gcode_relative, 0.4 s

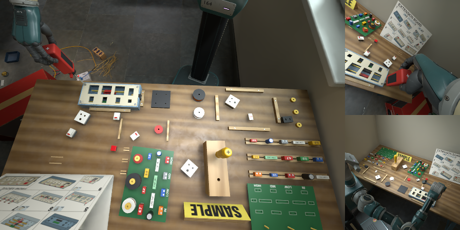R 559 -404 237, 4 1 -100, 97 26 4, 33, tips 1 20 123, 23 65 124, 8 71 125, -10 43 56, -21 42 51. Base. Camera 734 94 667, -30 -12 -95, -40 92 1

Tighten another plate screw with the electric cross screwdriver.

G91 G1 X0.3 Y-0.3 Z4.4 A0.2 B-0.2 C6.3 S19.7
M100 (thumb) -0.3 -10.4 6.8
M100 (index) 0.4 6.1 2.9
M100 (middle) -0.5 6.8 4.3
M100 (little) 0.0 0.4 -1.0
